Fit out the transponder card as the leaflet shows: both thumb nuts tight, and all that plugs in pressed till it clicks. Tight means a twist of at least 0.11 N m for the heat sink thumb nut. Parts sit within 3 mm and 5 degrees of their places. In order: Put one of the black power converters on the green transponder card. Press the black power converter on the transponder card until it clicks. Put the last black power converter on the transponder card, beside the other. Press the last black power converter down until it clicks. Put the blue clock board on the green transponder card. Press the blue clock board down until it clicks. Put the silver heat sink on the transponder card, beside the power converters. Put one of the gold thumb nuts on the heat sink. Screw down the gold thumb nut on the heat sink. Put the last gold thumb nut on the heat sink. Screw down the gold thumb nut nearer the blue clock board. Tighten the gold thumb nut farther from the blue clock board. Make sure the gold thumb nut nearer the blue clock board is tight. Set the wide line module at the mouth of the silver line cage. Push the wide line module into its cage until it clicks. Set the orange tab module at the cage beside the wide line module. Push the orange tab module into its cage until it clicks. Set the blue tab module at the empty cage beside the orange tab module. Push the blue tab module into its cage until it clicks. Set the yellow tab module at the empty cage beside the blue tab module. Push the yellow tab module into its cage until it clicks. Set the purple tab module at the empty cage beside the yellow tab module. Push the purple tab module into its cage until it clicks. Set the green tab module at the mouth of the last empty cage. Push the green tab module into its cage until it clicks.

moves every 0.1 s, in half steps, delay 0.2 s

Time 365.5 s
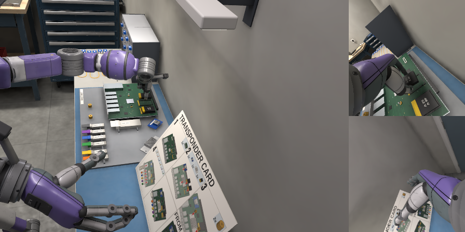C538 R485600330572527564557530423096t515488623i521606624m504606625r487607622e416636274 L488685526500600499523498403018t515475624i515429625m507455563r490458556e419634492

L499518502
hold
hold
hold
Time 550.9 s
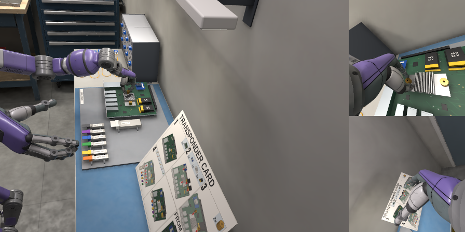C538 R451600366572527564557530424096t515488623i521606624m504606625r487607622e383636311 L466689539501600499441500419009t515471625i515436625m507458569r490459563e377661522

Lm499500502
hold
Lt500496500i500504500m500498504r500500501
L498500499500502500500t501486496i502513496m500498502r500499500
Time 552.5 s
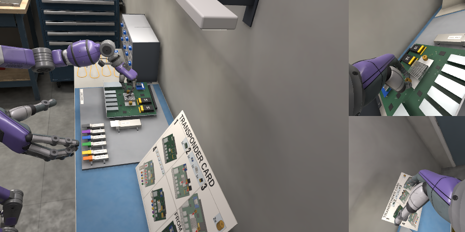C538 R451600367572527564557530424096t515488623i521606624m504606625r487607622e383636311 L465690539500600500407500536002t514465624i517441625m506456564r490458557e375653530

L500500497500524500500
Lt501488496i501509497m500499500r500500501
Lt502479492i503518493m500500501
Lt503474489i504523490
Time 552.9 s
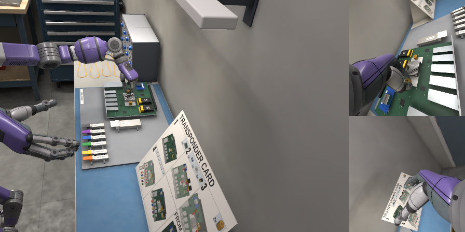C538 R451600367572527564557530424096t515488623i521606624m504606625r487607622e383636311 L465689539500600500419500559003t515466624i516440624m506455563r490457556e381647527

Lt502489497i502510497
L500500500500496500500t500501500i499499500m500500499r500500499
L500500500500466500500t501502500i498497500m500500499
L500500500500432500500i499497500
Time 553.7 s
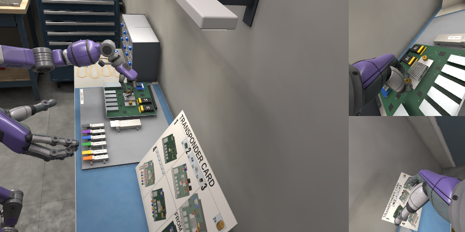C538 R451600366572527564557530424096t515488623i521606624m504606625r487607622e383637311 L465690539499600500400499502007t515468624i516438624m506455563r490458556e370657531

L500498500500392497500
L500500500500390500500
L500500500502410501500
L500500500502456501500i500501500
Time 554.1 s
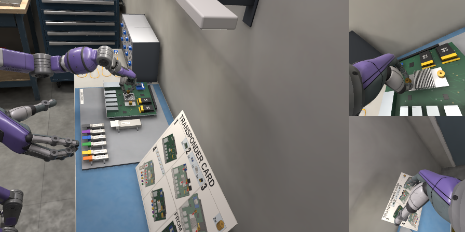C538 R451600366572527564557530424096t515488623i521606624m504606625r487607622e383636311 L465689539500600499430500428007t515468624i516438624m506455563r490458556e375661525

hold
hold
hold
Lt500499500i500501501m500501512r500502510
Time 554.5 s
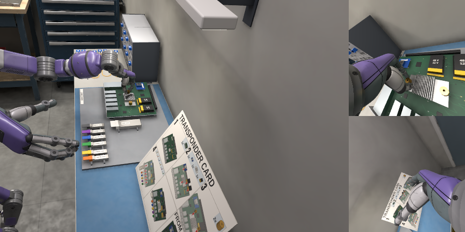C538 R451600367572527564557530424096t515488623i521606624m504606625r487607622e383636311 L465689539500600500445500416006t515468624i516438625m506455563r490458556e378660522

L502500501500502500500t501487496i501511497m500501511r500502509
L502500501500504500500t504466485i506531485m500500506r500501505
L500500500500510500500t506458477i508538476m500500497r500499498
L500500500500544500500t506460478i508536478m500500497r500500497e472498529
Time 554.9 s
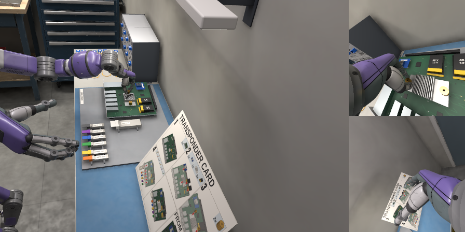C538 R451600366572527564557530424096t515488623i521606624m504606625r487607622e383636311 L466690539500600500444500417001t515465623i516441624m507457573r490460564e378660522

L500500500500582500500m500500497r500500497
L500500500500602500500t505465481i507532482m500500497r500500497
L500500500500608500500t504470486i505527487
L500500500498606499500t503477490i504521491m500500497r500499497
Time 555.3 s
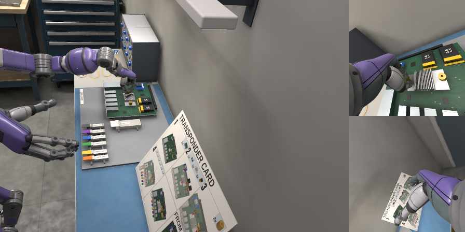C538 R451600366572527564557530424096t515488623i521606624m504606625r487607622e383637311 L465690539500600501411500455000t515464623i516441624m507456568r490459560e371659529

L502500501497604500500t502483494i503515494m500500497
L503500500498596499500t502489497i501510497m500500497r500499498
L501500498500592500500t501491498i500508498m500499498r500499499
L502500497500572500500t501491497i500506498m500499498r500499499
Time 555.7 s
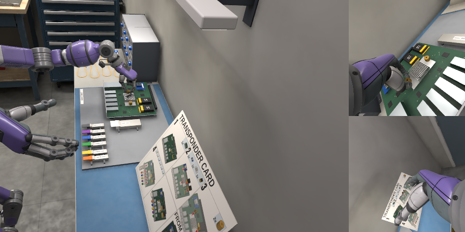C538 R451600366572527564557530424096t515488623i521606624m504606625r487607622e383636311 L465690539500600500404500529002t516465624i517441625m507456564r490458557e373653531

L502500497500538500500t500492498
L500500497t500494498i500503499
Lt500491497i501505498
L501500498500500500500t500485495i501510497m500500501
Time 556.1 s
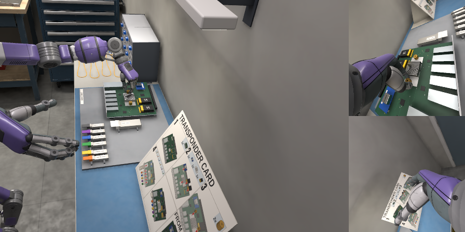C538 R451600367572527564557530424096t515488623i521606624m504606625r487607622e383636311 L466689539500600500419500559003t516466624i516441625m507455563r490457556e381646528

L501500498t501482494i502514495
L501500498t502476491i503520492
Lt501487495i502511496
L501500498500498500500t500499500i500501500m500500499
L501500498500480500500t500502500i500499500
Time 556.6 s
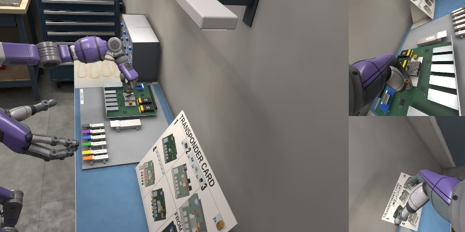C538 R451600367572527564557530424096t515488623i521606624m504606625r487607622e383636311 L465689539500600500419500559002t516465624i516441624m507455563r490457556e381646528

L502502501502446501500t500502500i500498500
L500502500502420501500i500497500
L498500499501408498500e453552508
L500500500500398497500t501500500
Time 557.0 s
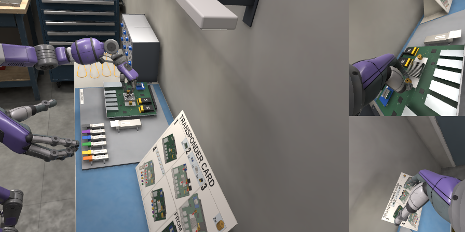C538 R451600366572527564557530424096t515488623i521606624m504606625r487607622e383637311 L466690539499600500404499527007t515469624i516439625m507455562r490457556e373653531

L502500501498390499500
L500500500500392500500t500502500m500500502r500501502
L500500500500392500500m500501506r500501505
L500500500500398500500i499499500m500501505r500501505
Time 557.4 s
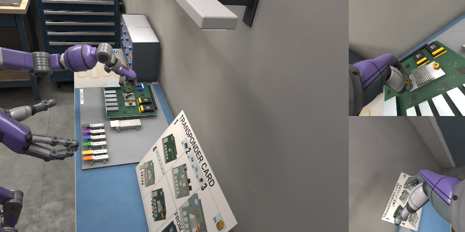C538 R451600366572527564557530424096t515488623i521606624m504606625r487607622e383636311 L465690539500600500412500452007t516469624i516438625m507455563r490457556e371660528

L500500500502436501500r500501505
L500500500m499500502r500501504
L500500500502496501500t500501500i500499500r500501504
Lm500500502
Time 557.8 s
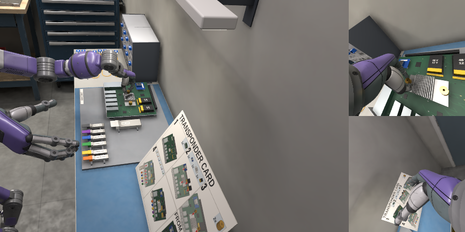C538 R451600366572527564557530424096t515488623i521606624m504606625r487607622e383636311 L466689539501600500445500416009t515470624i515436625m507457568r490459563e378661521

Lm500500502
Lt500498500i500501500m500500506r500500501
L499502502499502502500t500496500i500503500
hold
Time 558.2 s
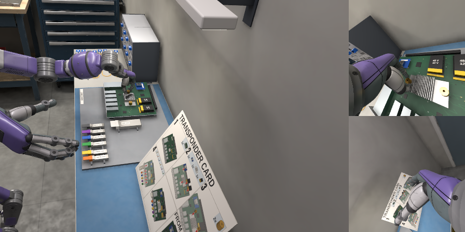C538 R451600366572527564557530424096t515488623i521606624m504606625r487607622e383636311 L466689539500600501445501416009t515470624i515435625m506457571r490460565e379661521

L499500502500502500500i500503500
L500500500500510500500t501494499i501505499m500500499
L500500500500546500500t502476491i504522491m500500497r500500498
L501500498500582500500t505461479i508537479r500500497
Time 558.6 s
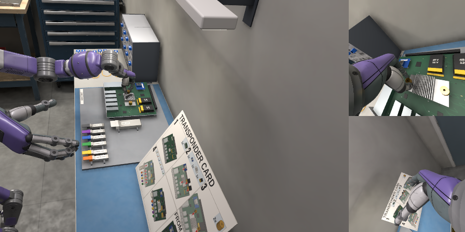C538 R451600366572527564557530424096t515488623i521606624m504606625r487607622e383636311 L465690539500600500442500418004t515467624i516439625m506457574r490460566e378661522

L500500500498600499500t506459476i508538476m500500497
L500500500498608499500t506461478i508537478m500500497r500500497
L500498500498608499500t505465481i507534481m500500497r500500497
L503498500498602499500t504470485i506530485m500500497
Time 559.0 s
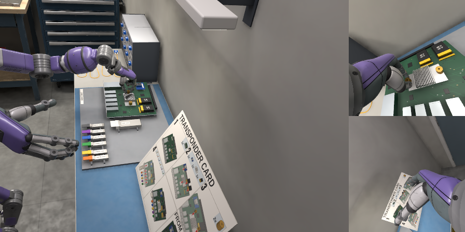C538 R451600366572526564557530424096t515488623i521606624m504606625r487607622e383637311 L465690539499600500403499474000t516463623i516441624m506457571r490460562e370660530

L501498498498596499500t502478490i504523490m500500497r500500497
L501500498500592500500t501484494i502515494m500500497
L501500498500574500500t501489497i501511497m500500497r500499497
L501498496501538498500t502492498i499508498m500500497
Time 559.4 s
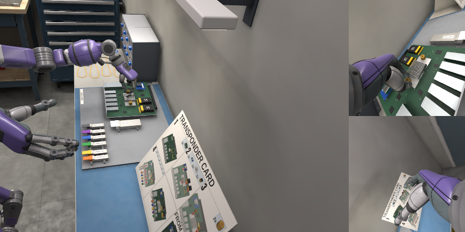C538 R451600367572527564557530424096t515488623i521606624m504606625r487607622e383636311 L465690539499600500410500544001t514464623i518441625m506456567r490459559e377651529

L501498498501510498500t502492498i501506498r500499498
L500500500500502500500t502493498i501503499m500499498r500499499
Lt501495498i500502499m500499499
Lt501494498i500503499m500499501r500499501
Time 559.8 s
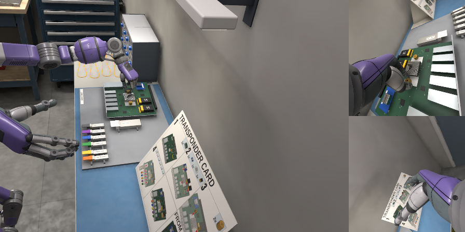C538 R451600367572527564557530424096t515488623i521606624m504606625r487607622e383636311 L466690539500600500419500559003t515466624i516440625m507456564r490458556e381647527

Lt500496499i500502499m500500501r500500501
L501500498500498500500t500499500i500501500m500501500r500501500
L500500500500480500500t500501500i500499500r500501499
L500500500500446500500t500501500i500498500
L500500500500422500500t501501500i500497500
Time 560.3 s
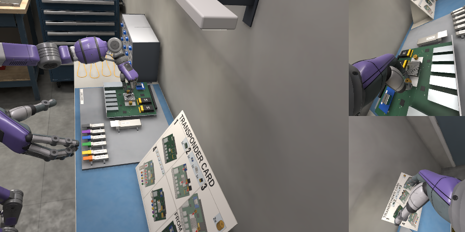C538 R451600366572527564557530424096t515488623i521606624m504606625r487607622e383636311 L466690539500600500416500554005t515468624i516440625m507456564r490458557e380648528

L499500502500410500500t501501500
L500502500500400500500i500499500
L501500498500396500500t500502500m500500502r500500503
L501500498498392499500i500499500r500501505
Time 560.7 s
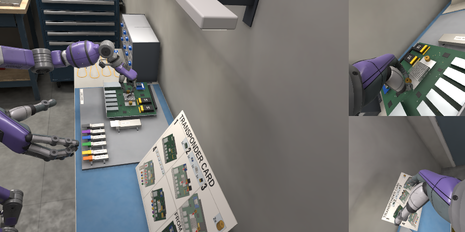C538 R451600366572527564557530424096t515488623i521606624m504606625r487607622e383637311 L465690539499600501400499492007t516469624i516437625m507456563r490459556e370658531

L500500500500390500500m500500507r500501505
L500500500500396500500m500500505r500501506
L500500500500434500500r500500505
L500500500502472501500i499500501m500500502
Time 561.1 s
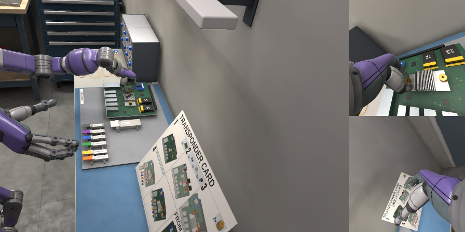C538 R451600366572527564557530424096t515488623i521606624m504606625r487607622e383636311 L465690539500600500436500424009t515471624i516436625m507457569r490460562e376661523

Lm500500502
Lr500500501
Lm499500502
Lm499500502
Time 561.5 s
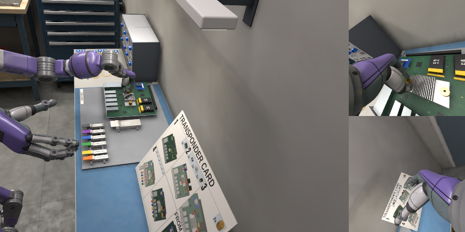C538 R451600366572527564557530424096t515488623i521606624m504606625r487607622e383636311 L465689539500600500445500416009t515471624i515436626m506457572r490460566e378660521

Lm500500502
Lm500500502
Lt500498500i501504500
Lt500495499i501507498
L501500498500502500500t502477492i504524491m500499498r500500498
L501500498500504500500t500499500i500502500m500499500r500501500
L498500499500508500500t502486495i503516494m500500499r500500499
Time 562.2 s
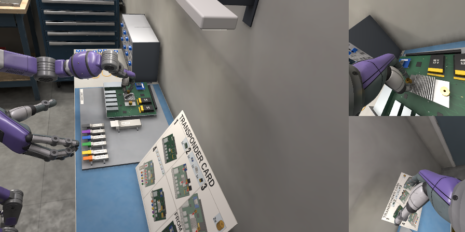C538 R451600366572527564557530424096t515488623i521606624m504606625r487607622e383636311 L465690539500600500445500416004t515467624i516440625m506457574r490460566e378660521

L498500499500540500500t503472488i506529486m500500497r500500497
L501500498499578502500t504469485i507533482e456496545
L501500498499600502500t503474489i506528486m500500497r500500497
L500500497498606499500t502479492i504524490m500500497r500500497
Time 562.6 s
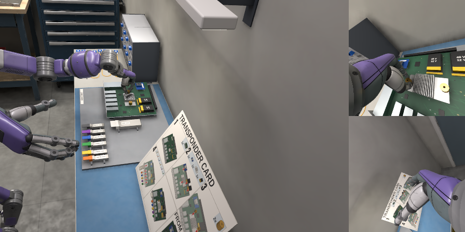C538 R451600366572527564557530424096t515488623i521606624m504606625r487607622e383637311 L466690539500600501428500430001t516465623i516441625m506456571r490460563e374660526

L498500499498608499500t501484495i503519493m500500497
L498500499498604499500t501490497i502514495m500500497r500500497
L501500498498596499500t502495499i501509497m500500497r500499497
L500500500499592502500t502496499i501507498m500500497
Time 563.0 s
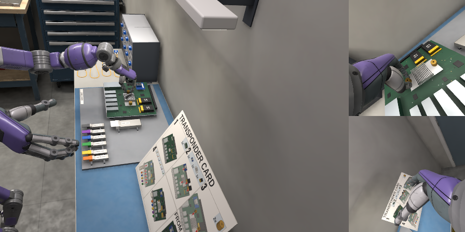C538 R451600367572527564557530424096t515488623i521606624m504606625r487607622e383636311 L466690539500600501400500501002t514465624i516441625m506456568r490460560e371656532

L500500497500574500500t501497499i501505498r500499499
L500500497500540500500t500498500i500504499r500499500
L498500499500512500500t500498499i500503499m500500502r500500502
Li500502499m500500503
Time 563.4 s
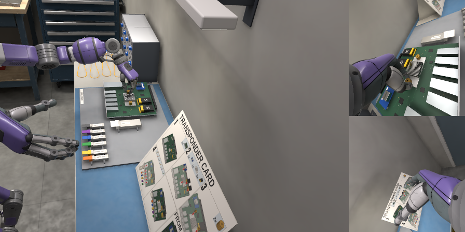C538 R451600366572527564557530424096t515488623i521606624m504606625r487607622e383636311 L466690539500600500418500557004t515468624i516442625m507456565r490459557e381647528

Lt500499499i500502499m500500503r500501503
Lt500499500i500502500m500500501r500500501
L500500500500498500500t500500501i500501500m500500498r500500499
L500500500500482500500t500501500i500499500
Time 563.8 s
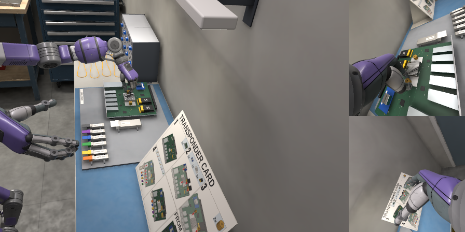C538 R451600366572527564557530424096t515488623i521606624m504606625r487607622e383636311 L466690539500600500419500559005t515468624i516440625m507456567r490459560e381647528

L500500500500450500500t500501500
L499502502500424500500t500502500i499497500
L500500500500408500500t500503500e454552506
L500500500500396500500t500501500i499498500
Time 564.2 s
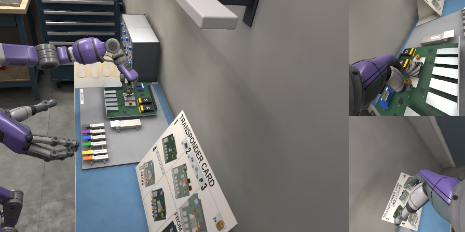C538 R451600366572527564557530424096t515488623i521606624m504606625r487607622e383636311 L466690539500600500407500537006t515469624i516439625m507456565r490459559e373653531

L501500498500394500500i500499500
L500500500501392498500m500500501
L500500500501390498500i500499500m500500504r500500503
L500500500500394500500i500499500m500500505r500501505
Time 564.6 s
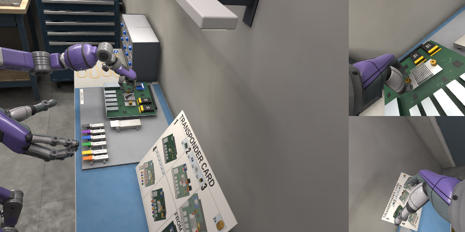C538 R451600366572527564557530424096t515488623i521606624m504606625r487607622e383636311 L465690539499600500407500463009t515470624i515437626m507456565r490459559e371661528

L502498501500432500500t500501500m500500505r500501506
L501500498502474501500m499500505
hold
Lr500500501
